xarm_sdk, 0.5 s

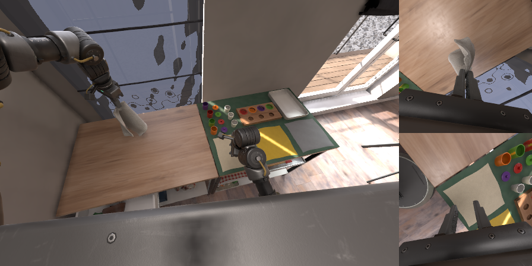R 427 -203 932, 24 3 -97, 95 -19 23, 33. L 646 339 1080, 5 7 -100, 60 79 8, 5. Base. Head -6 57. Camera 120 -7 1588, 54 -5 -84, -10 -99 0
right.set_servo_cartesian([426.7, -202.9, 932.3, 166.5, -4.3, 80.0])
right.set_gripper_position(255)
left.set_servo_cartesian([645.9, 339.0, 1080.4, 175.1, 0.0, 142.9])
left.set_gripper_position(35)
base.move(0.0, 0.0, 0.0)
head.move(-5.7, 57.3)

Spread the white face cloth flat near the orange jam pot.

right.set_servo_cartesian([426.6, -203.1, 932.3, 166.5, -4.4, 80.0])
left.set_servo_cartesian([645.9, 339.0, 1080.5, 175.1, 0.0, 142.8])
left.set_gripper_position(0)
